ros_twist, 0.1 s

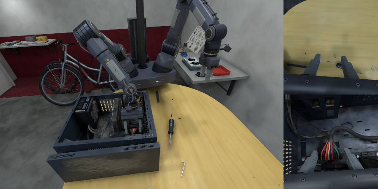R 523 -196 62, 42 -7 -90, -16 -99 0, 63. L 443 238 271, 0 0 -100, 98 -17 0, 50. Base. Camera 1000 -242 633, -80 17 -58, 24 97 -5

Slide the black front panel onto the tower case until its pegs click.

right_twist: {linear: {x: 0.005, y: -0.004, z: 0.046}, angular: {x: -0.16, y: 0.09, z: 0.26}}
right_gripper: {position: 0.063}
left_twist: {linear: {x: 0.000, y: 0.000, z: 0.000}, angular: {x: 0.00, y: 0.00, z: 0.00}}
left_gripper: {position: 0.050}
cmd_vel: {linear: {x: 0.000, y: 0.000}, angular: {z: 0.00}}
